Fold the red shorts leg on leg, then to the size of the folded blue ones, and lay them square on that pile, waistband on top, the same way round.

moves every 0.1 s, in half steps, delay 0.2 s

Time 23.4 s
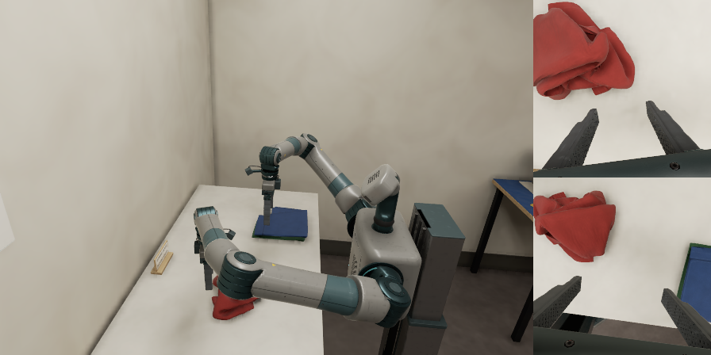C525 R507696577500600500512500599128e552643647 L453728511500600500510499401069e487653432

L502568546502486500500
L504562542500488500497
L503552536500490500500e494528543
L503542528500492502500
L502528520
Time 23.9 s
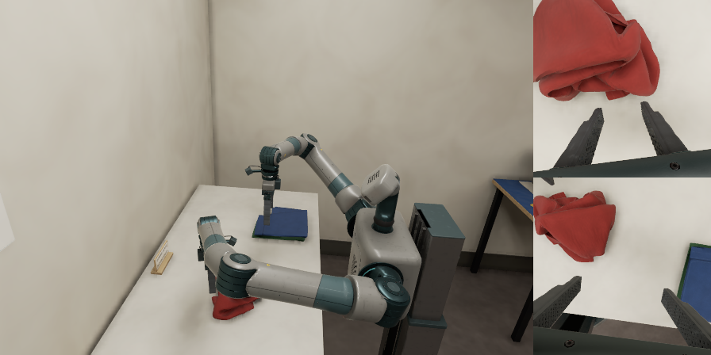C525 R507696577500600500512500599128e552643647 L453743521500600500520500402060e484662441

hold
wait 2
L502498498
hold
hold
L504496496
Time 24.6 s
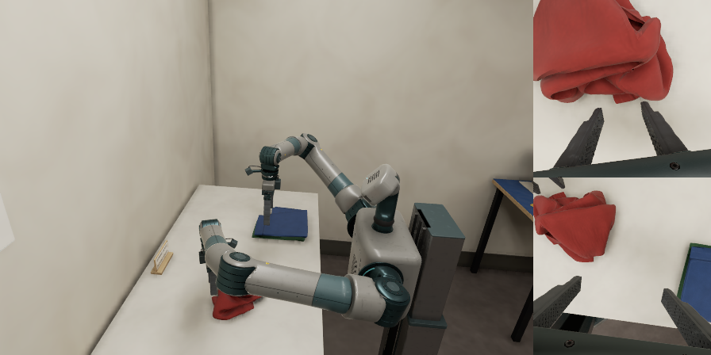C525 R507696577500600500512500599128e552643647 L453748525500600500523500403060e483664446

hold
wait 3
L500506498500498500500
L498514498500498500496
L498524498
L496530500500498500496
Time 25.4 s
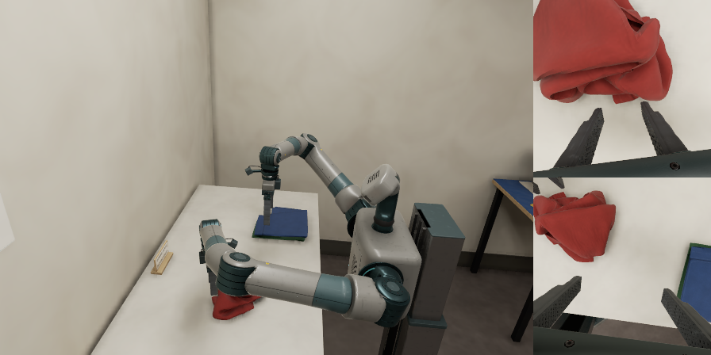C525 R507696577500600500512500599128e552643647 L453749524500600500524500403056e483665446

L496536502
L498542502500496500497
L500542504
L500542504502496500500
L504538504
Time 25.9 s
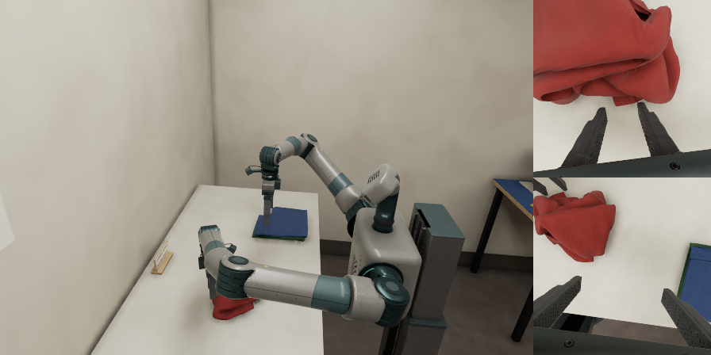C525 R507696577500600500512500599128e552643647 L452756525500600500525500403049e483668447

L508536501
L512528503
L514522503
hold
hold
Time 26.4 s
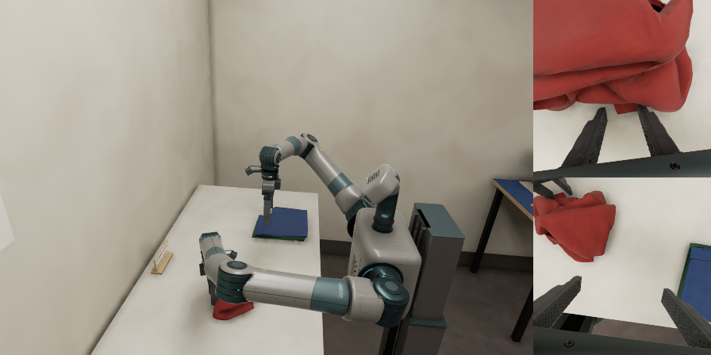C525 R507696577500600500512500599128e552643647 L454764526500600500526500404049e482674448

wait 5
L502500498
L502502498
L502506498
L502508498
L502508498
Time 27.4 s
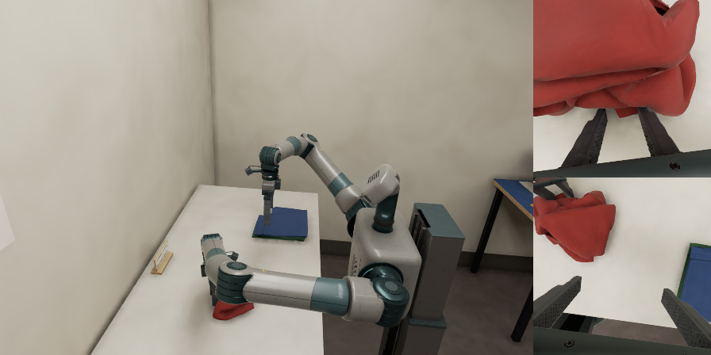C525 R507696577500600500512500599128e552643647 L454765526500600500526500404049e482674448

L502506498
hold
L502506498
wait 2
L502506498500500502494
L502504498
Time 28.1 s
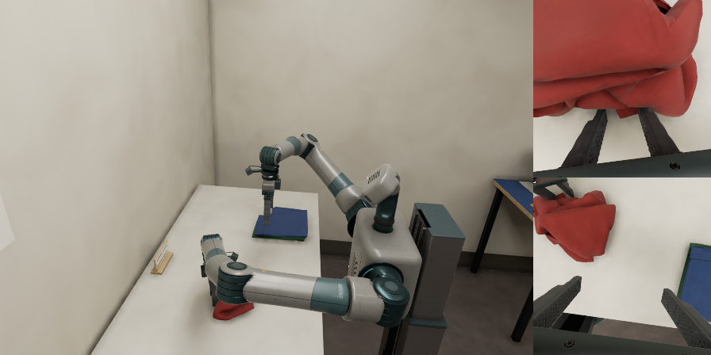C525 R507696577500600500512500599128e552643647 L454765526500600500526500404049e482675449

hold
hold
L502504498502500500495
hold
L502504500502500500495
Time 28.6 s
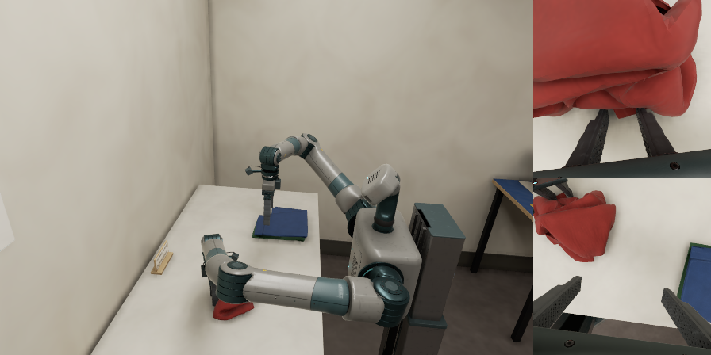C525 R507696577500600500512500599128e552643647 L454765526500600499526499404038e482675449

hold
L502504500502500502493
hold
L502504500502500500495
hold
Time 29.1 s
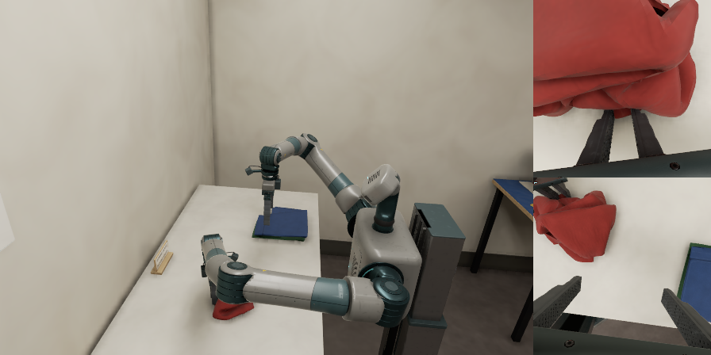C525 R507696577500600500512500599128e552643647 L454765526500600499526500404027e482675449

L502504500502500500494
hold
L502504500500500502494
hold
hold
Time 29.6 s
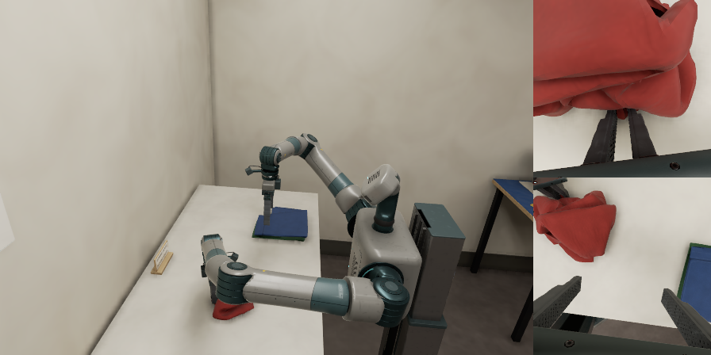C525 R507696577500600500512500599128e552643647 L454765526500600500526500404013e482675449

hold
L502504498502500500494
L502504498502500500494
L502504498502500500495
L502504498502500500495
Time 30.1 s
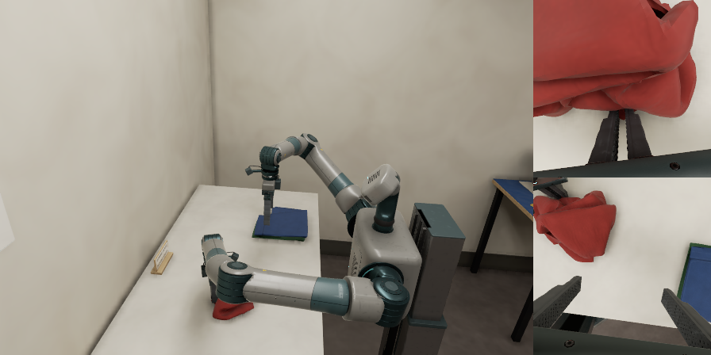C525 R507696577500600500512500599128e552643647 L454765526500600499526499404011e482675449

L502504500502500500495
hold
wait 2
L496498498500498500500
L492492497500496500500
L484484496500494502500
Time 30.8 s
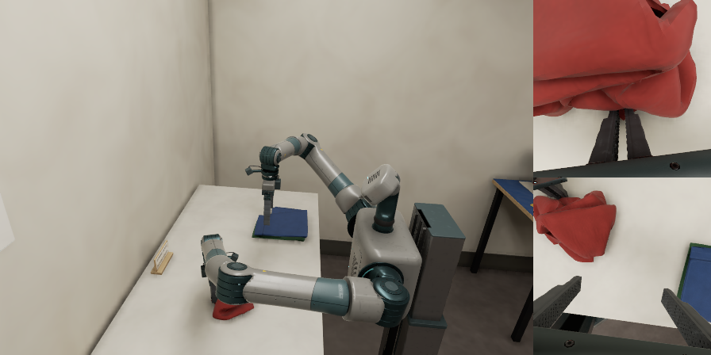C525 R507696577500600500512500599128e552643647 L454765526500600500526500404010e482675449

L481476494500492502500
L477468492500490502500
L477464492500490500500
L481460490500490500500
L485458489500488500500
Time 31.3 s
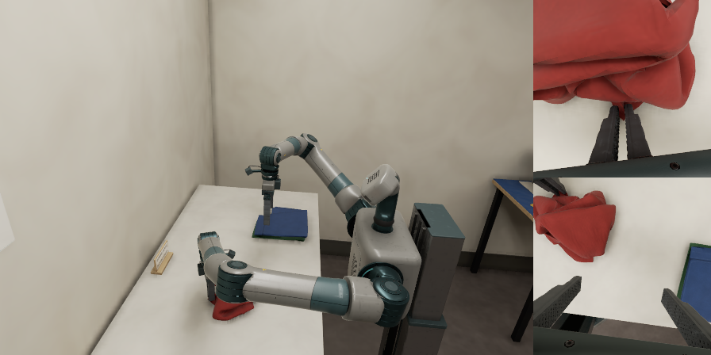C525 R507696577500600500512500599128e552643647 L451762525500600500531500405010e482673448

L489452487500486500500
L495448486500482500500
L499444486500480500500e505466493
L502440484500478500500e507462489
L504436484500476500500e509458487
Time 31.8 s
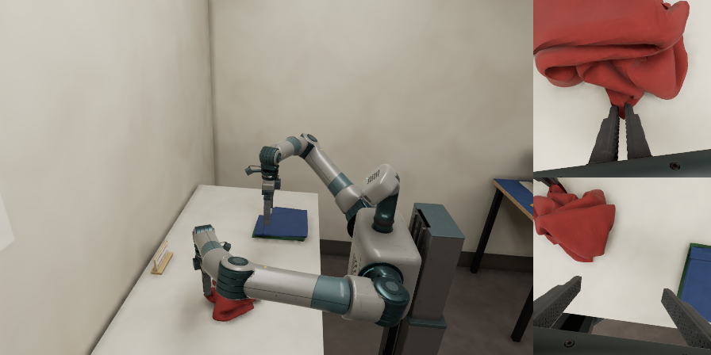C525 R507696577500600500512500599128e552643647 L448752523500600500541500409010e483668447

L506432481500476500500
L506430481500474500500
L506428481500474500500
L508424481500474500500
L508422481500474500500
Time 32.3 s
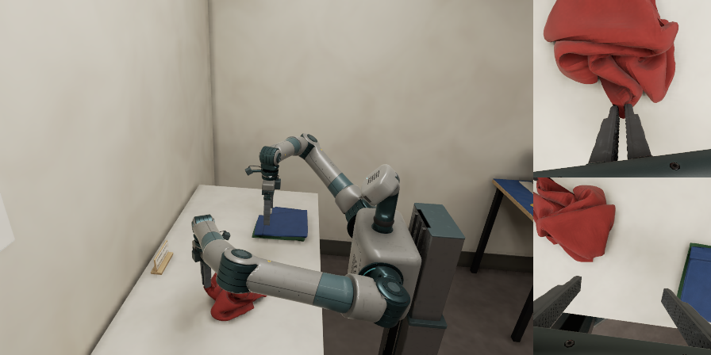C525 R507696577500600500512500599128e552643647 L448739520500600500556500417010e485658443

L510420481500472500500
L510420481500472500500
L510420481500472500500
L510418481500474500500
L510418481500474500500e517454492
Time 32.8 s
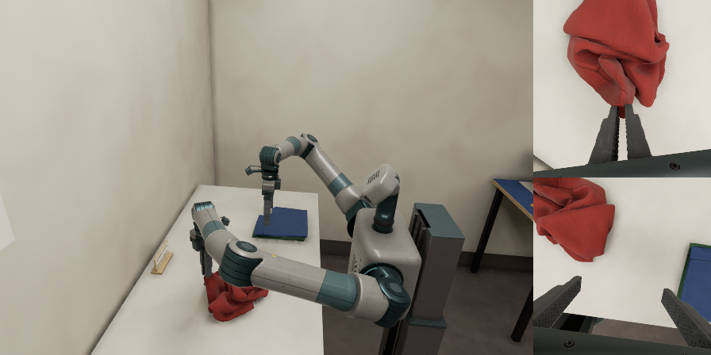C525 R507696577500600500512500599128e552643647 L450725517500600500570500428010e487651440

L510416481500476500500e520452494
L512418483500478500500
L512418483500480500500
L514418483500480500500
L514418483500480500500
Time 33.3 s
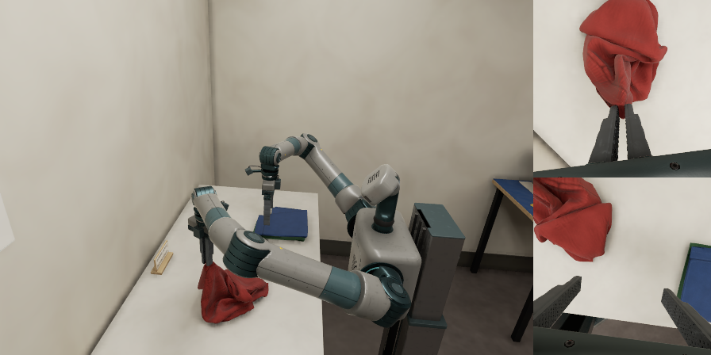C525 R507696577500600500512500599128e552643647 L452707513499600500582500443010e491639437

L514418483500480500500
L514420483500480500500
L515422485500480500500
L517422484500480498500
L517424484500480500500e522462504
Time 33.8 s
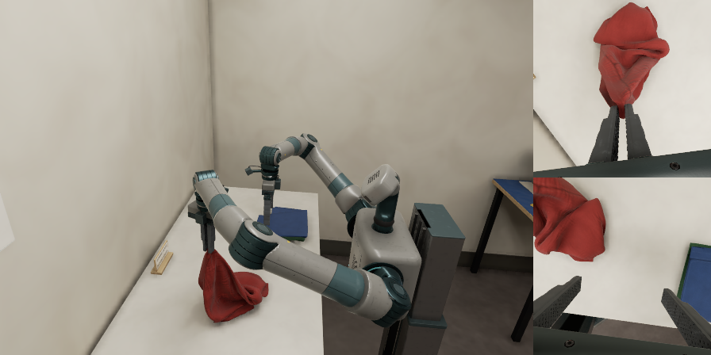C525 R507696577500600500512500599128e552643647 L454691510499600500589500455010e496631436

L517424484500482500500e524462504
L517426484500482500500e524464504
L517428486500482500500e521468506
L517432486500482500500e519472506
L517434488500484500500e521472506
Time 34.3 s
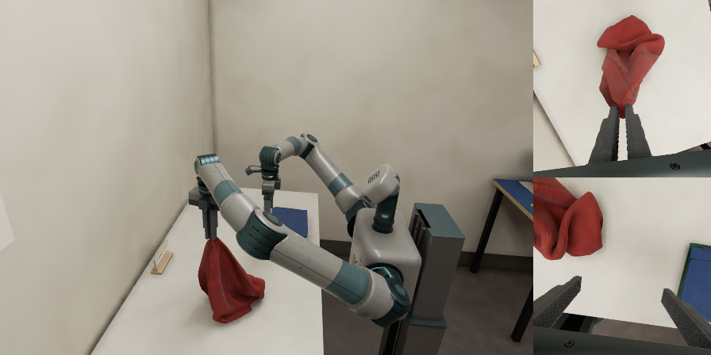C525 R507696577500600500512500599128e552643647 L457676508500600500594500467010e501624436

L517438488500484500500
L517438488500486500500
L515444489500486500500
L515446489500486500500
L513450491500488500500
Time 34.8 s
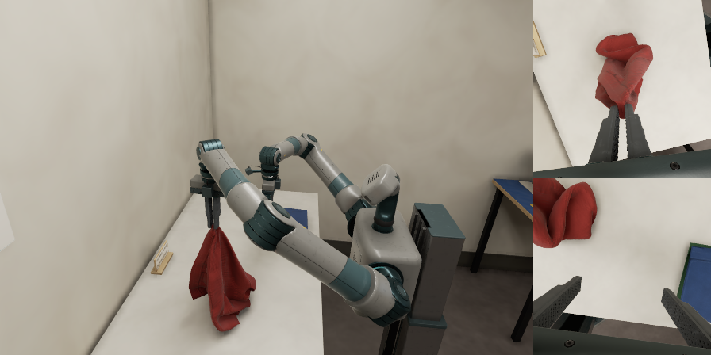C525 R507696577500600500512500599128e552643647 L460664506500600500597500478010e505618437

L513454491500488500500
L513458493500490500500
L513462493500490500500
L511466493502492500500
L509472493502494500500
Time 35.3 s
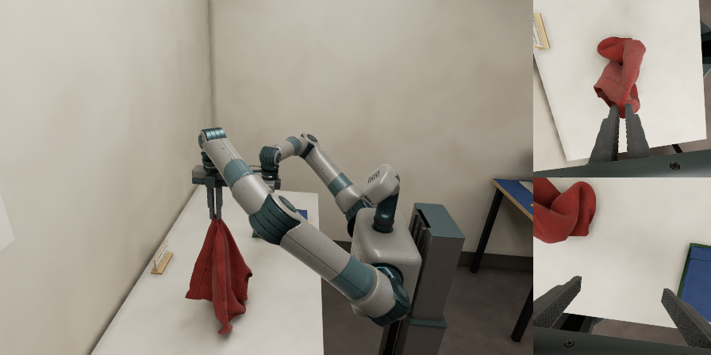C525 R507696577500600500512500599128e552643647 L462655505500600499599500486010e508614438

L507480493
L506488495500498500500
hold
hold
L502498498
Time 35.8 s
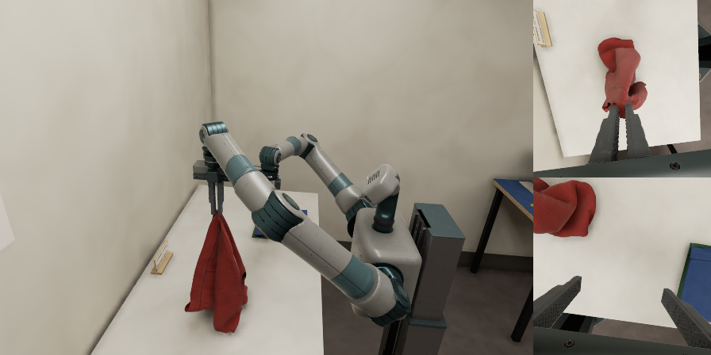C525 R507696577500600500512500599128e552643647 L463652504500600500599500488010e509613438

hold
hold
hold
hold
hold
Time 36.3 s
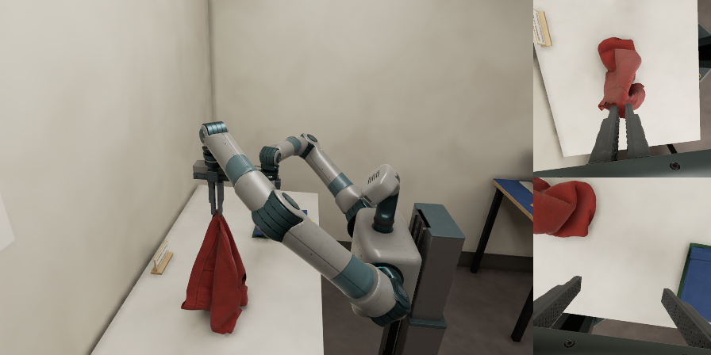C525 R507696577500600500512500599128e552643647 L463652504500600500599500489010e509613438

hold
hold
hold
hold
hold
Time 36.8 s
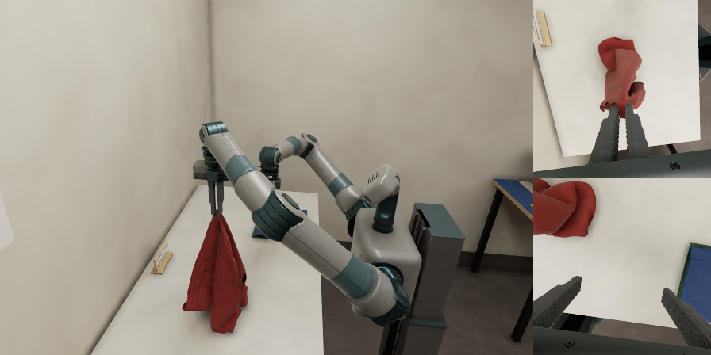C525 R507696577500600500512500599128e552643647 L463652504500600500599500489010e509613438

hold
hold
hold
hold
hold
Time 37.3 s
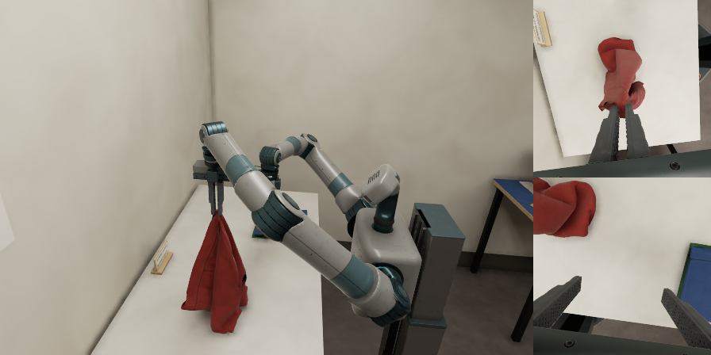C525 R507696577500600500512500599128e552643647 L463652504500600500599500489010e509613438

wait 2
R502496498 L504496498
R502488498e498492498 L504488498e501490506
R502476498e498480498 L504476498e501478506
R504462498e496466498 L502462498e499464506
R504450498e496454498 L504448498e496454504
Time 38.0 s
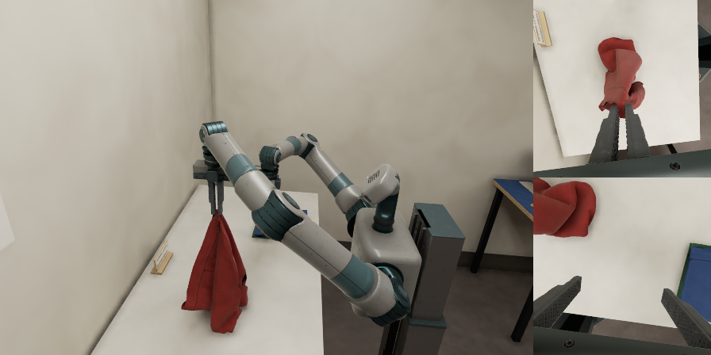C525 R507695577500600500512500599128e552642647 L463650504500600500599500489010e510611439

R504438498e496446498 L504438496e497446506
R502428498e498440496 L504426496e499442510
R502430498e498440496 L502430496e499444510
R502436498e496442496 L502434498e499446510
R502442498e496446498 L502440498e497448506
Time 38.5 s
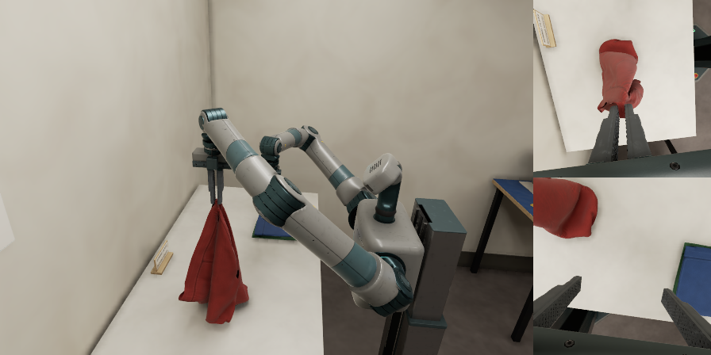C525 R507683577500600500512500599128e552631646 L463638504500600500599500489010e510600439

R502442498e496446498 L504440498e497446506
R502444496e496446498 L504442498e496448504
R504442496e496446498 L504442496e496448504
R504442496e496446498 L504442496e496448504
R504444498e496446498 L504444496e496448504
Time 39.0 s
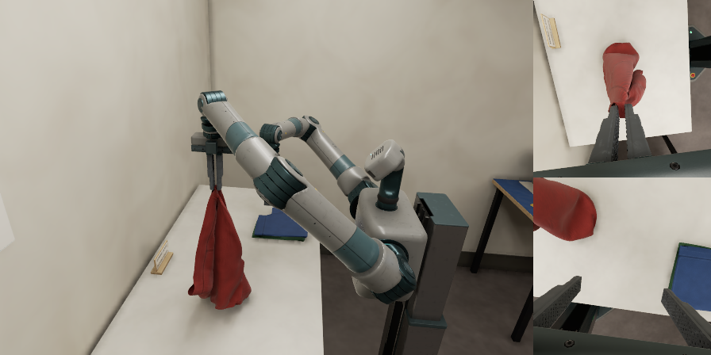C525 R507673577500600500512500599128e552622646 L463628504500600500599500489010e510591439

R502444498e496448498 L504444498e496448504
R502446498e496448500 L502444498e496448504
R502442498e496446498 L502440498e497448506
R504442498e498446498 L502440498e497448506
R504442498e498446498 L504442496e496448504
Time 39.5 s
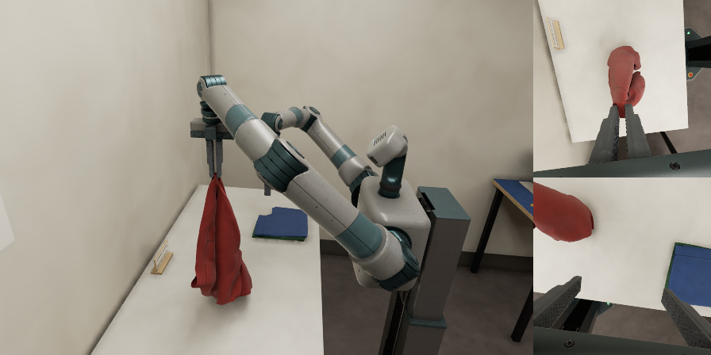C525 R507662577500600500512500599128e552611646 L463617504500600500599500489010e510580439

R504442498e496446498 L504442496e496448504
R502444498e496446498 L504444496e496448504
R502450496e496448498 L504448498e494450503
R502460496e496456500 L504458498e494456501
R502474498e496470500 L504472498e494472499
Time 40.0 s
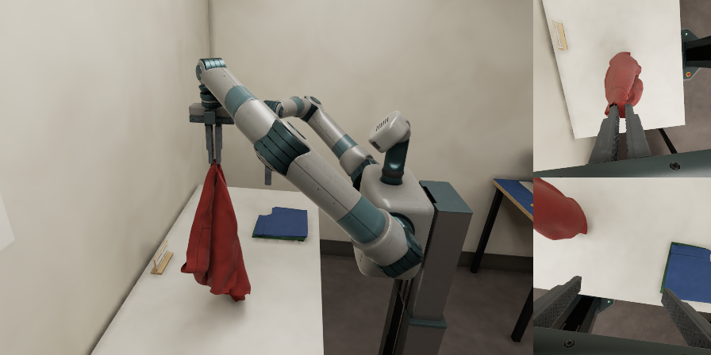C525 R507650577500600500512500599128e552597646 L463605504500600500599500489010e510566439

R502486498
hold
hold
hold
hold
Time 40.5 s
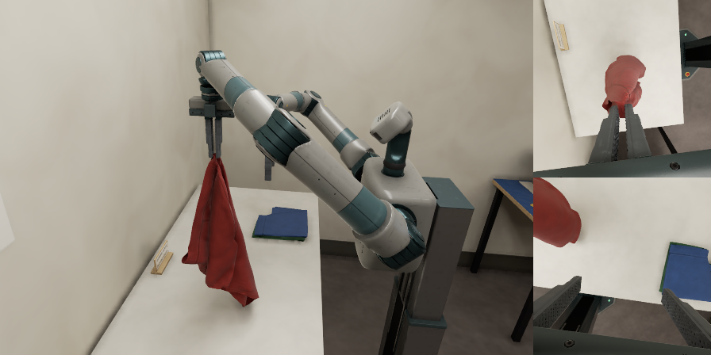C525 R507647577500600500512500599128e552593647 L463602504500600500599500489010e510562438

hold
hold
hold
hold
hold
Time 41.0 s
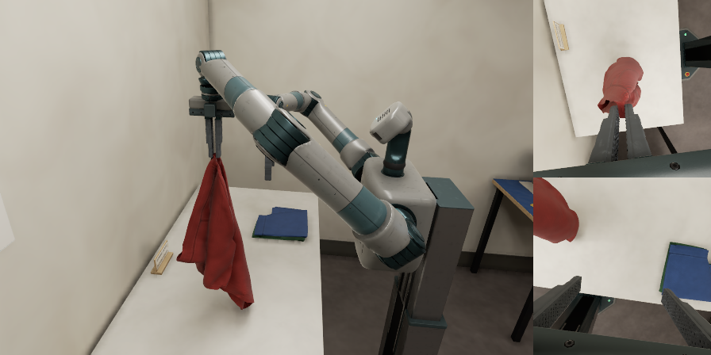C525 R507647577500600500512500599128e552593647 L463602504500600500599500489010e510562438

hold
hold
hold
hold
hold
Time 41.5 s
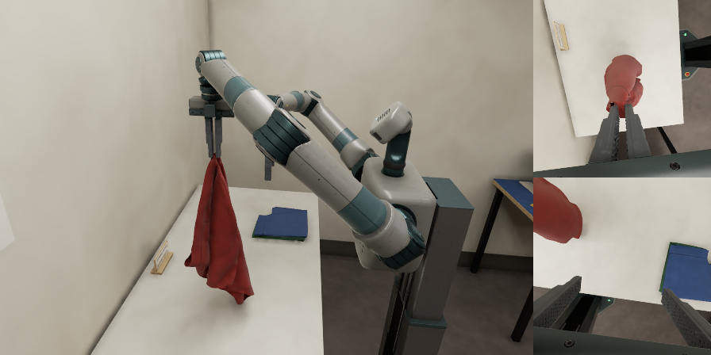C525 R507647577500600500512500599128e552593647 L463602504500600500599500489010e510562438

hold
hold
hold
hold
hold
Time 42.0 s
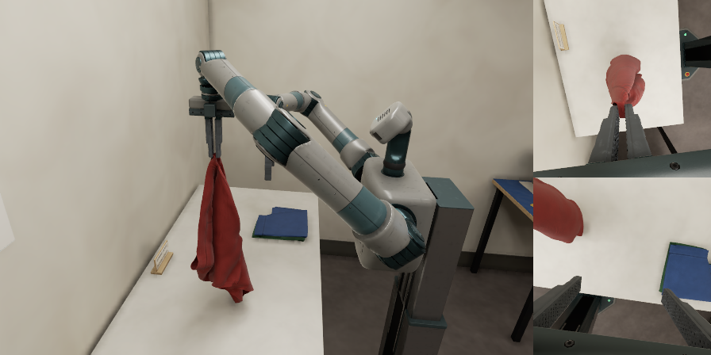C525 R507647577500600500512500599128e552593647 L463602504500600500599500489010e510562438

hold
hold
hold
hold
hold
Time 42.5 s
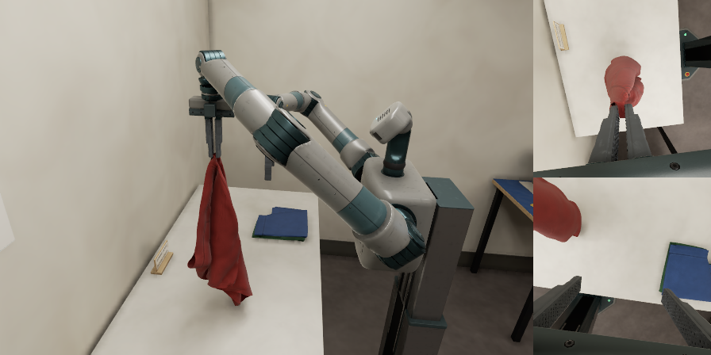C525 R507647577500600500512500599128e552593647 L463602504500600500599500489010e510562438

hold
hold
hold
hold
hold
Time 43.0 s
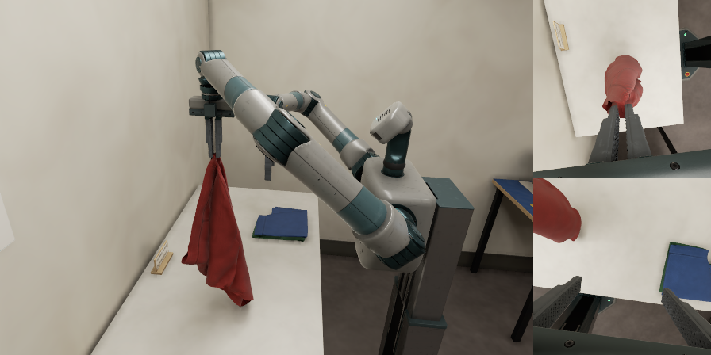C525 R507647577500600500512500599128e552593647 L463602504500600500599500489010e510562438

hold
hold
hold
hold
hold
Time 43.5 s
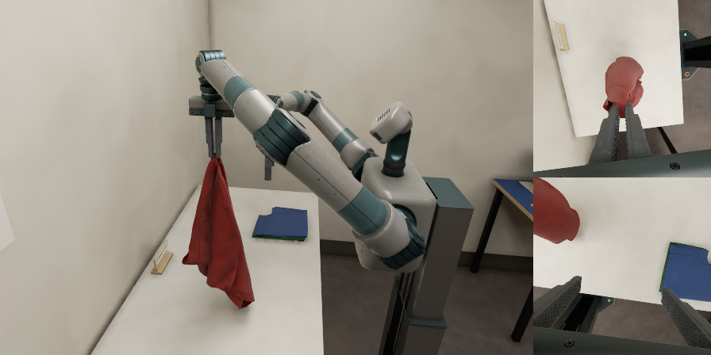C525 R507647577500600500512500599128e552593647 L463602504500600500599500489010e510562438

hold
hold
hold
hold
hold
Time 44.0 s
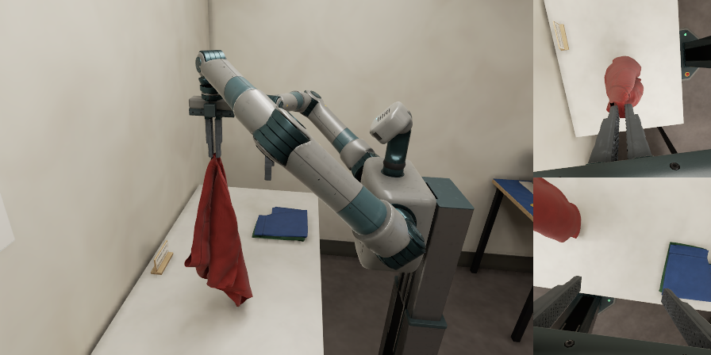C525 R507647577500600500512500599128e552593647 L463602504500600500599500489010e510562438

hold
hold
hold
hold
hold
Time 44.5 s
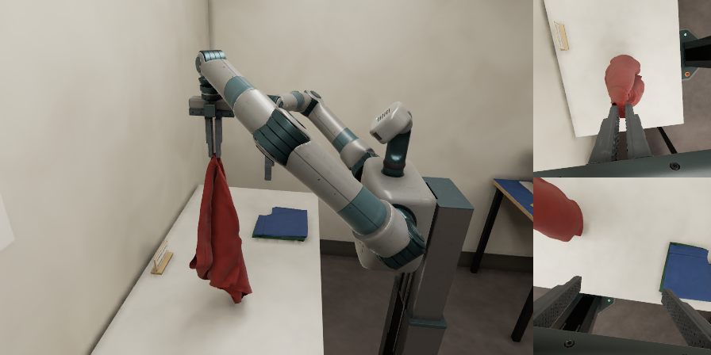C525 R507647577500600500512500599128e552593647 L463602504500600500599500489010e510562438

hold
hold
hold
hold
hold
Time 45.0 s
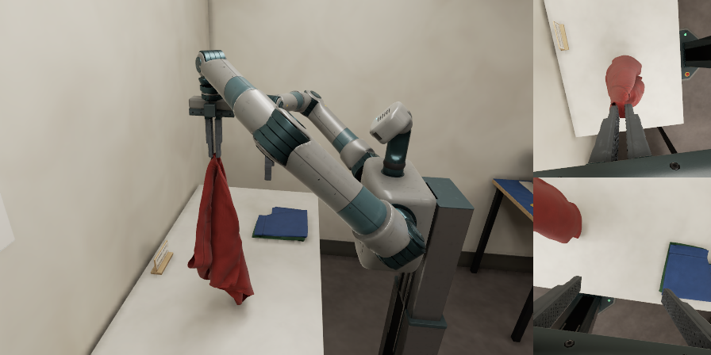C525 R507647577500600500512500599128e552593647 L463602504500600500599500489010e510562438

hold
hold
hold
hold
hold
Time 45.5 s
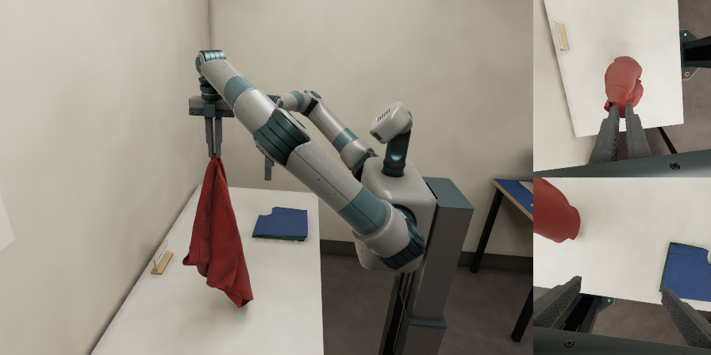C525 R507647577500600500512500599128e552593647 L463602504500600500599500489010e510562438

hold
hold
hold
R502500498500502498500 L504496496500504500500
R500502496498504498500 L506496497500506500500
R498504496496504496500 L506496497500510500500
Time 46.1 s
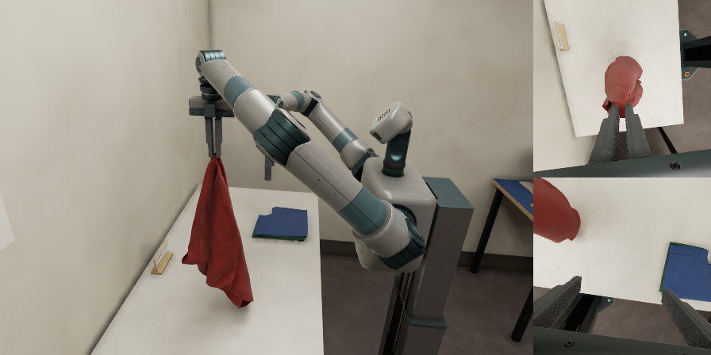C525 R507647577500600500512500599128e552593647 L463602504500600500599500489010e510562438

R496504496493506495497 L508496497500512500500
R496506498493506493500 L508496499500516500500
R496506498493508491500 L510496499502518500500
R494508497493508491500 L510496499502520500500
R492510497491508491497 L510494497500520500500
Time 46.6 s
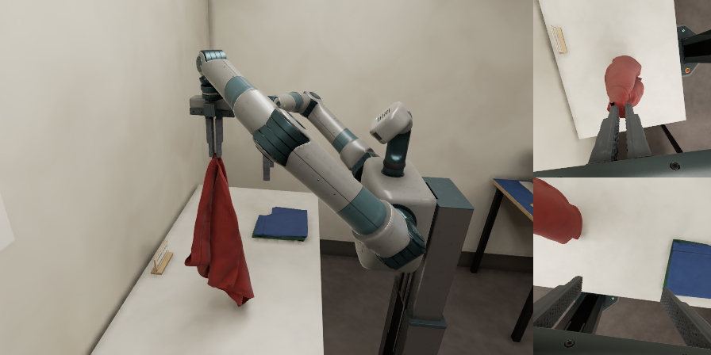C525 R506648577504600496515503599125e552595647 L463601505500600500598500481010e509563438

R492510497491510491500 L510494497500522500500
R492510497489510491500 L512494497500522500500
R492512497489512489500 L514494499500524500500e504496502
R490512497489512489496 L514494499500526500500e510488503
R488512497489512487500 L514494499500528500500e511488505
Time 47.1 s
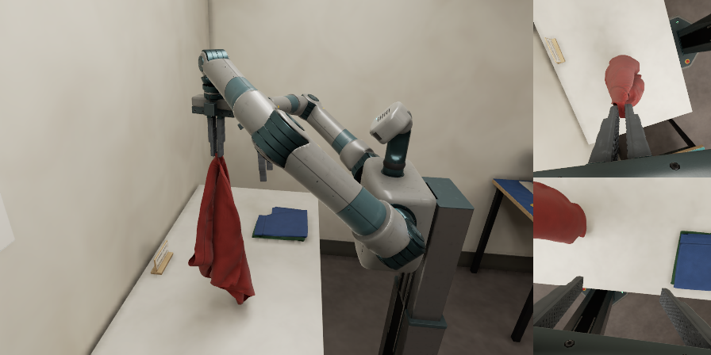C525 R504650577510599490521508597122e551598648 L465601505500600500595500468010e509563438

R487512495489512487500 L514494499500530500500e504496504
R485514495487512485500 L512494499500530500500e498504502
R485514495487514485495 L512494499502532500500e496506502
R486514497487514485500 L512494499502532500500e494508503
R486514497487514485500 L514494499500532500500e494508503
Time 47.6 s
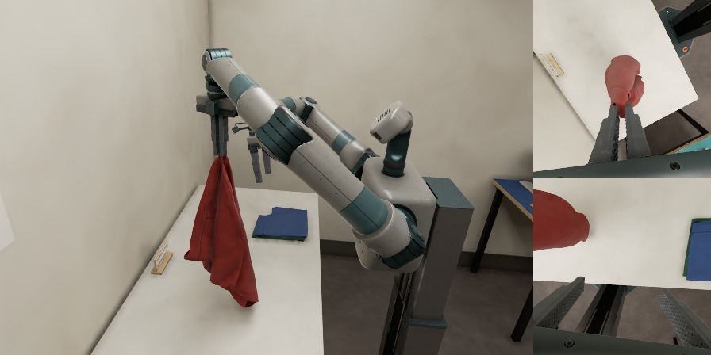C525 R501653576519596480531514594113e549602648 L467600505500600500585500448010e511561437

R486514497487514485500 L516494498500534500500e494506503
R484514496485514485495 L516494500500534500500e498500504
R484514496484516483500 L514494501500536500500e500500504
R482516496484516483500 L514494501500536500500e498500504
R482516496484516483500 L514494501500538500500e503496506
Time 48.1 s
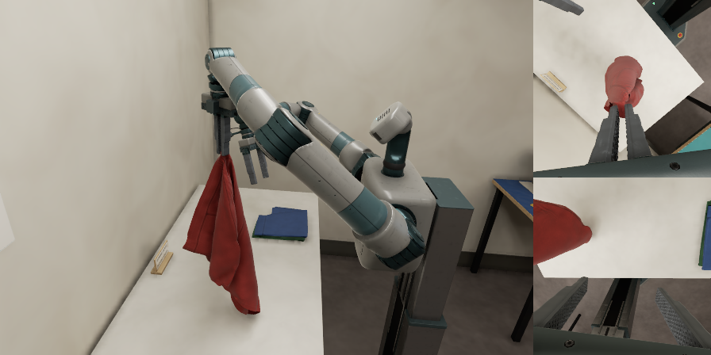C525 R497656576526591468542519589108e547607649 L469600506500600500571500429010e511561436

R482516496484516483495 L514494499500538500500e509492505
R482514496484516483500 L514494499500538500500e507494505
R482514496484516483497 L516496498500538500500e500500504
R480514496484516483500 L516496500500538500500e494506503
R480516496484518481500 L514496499500538500500e490508503
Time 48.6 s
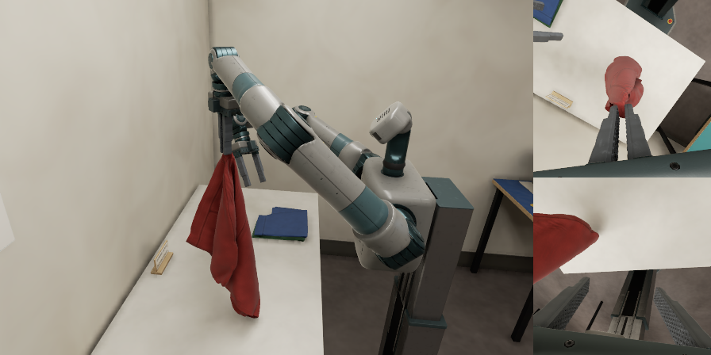C525 R493660576533583455554523581100e545612649 L471599506500600500550500413010e512560436

R480516498484518481500 L512496499500538498500e490510505
R480516498484518481495 L512496499500538498500e497504506
R480514496482516484500 L512496501500538500500e499502506
R480514496482516484497 L514494501500538500500e498502504
R480514496482516484500 L514494501500538500500e497504506
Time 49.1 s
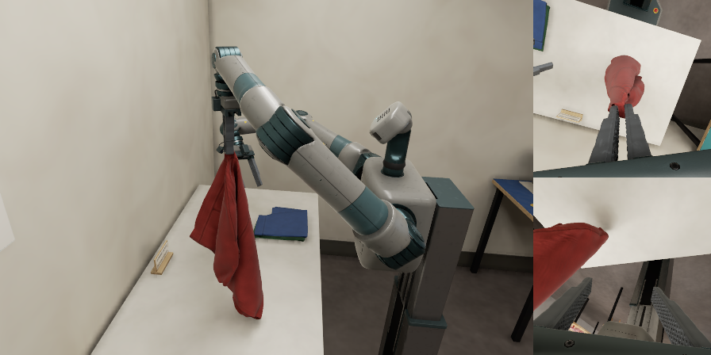C525 R489663576536574443566524572095e543617649 L473599507500600500527500404010e511560436

R478514496484518481500 L514496499500540500500e498502504
R478514496484518481500 L512498499500538500500e498502504
R478514496484516481495 L512496499500538500500e496502504
R480514498484516483500 L512496501500538500500e503498506
R480514498484516483500 L512496501500538500500e507494505
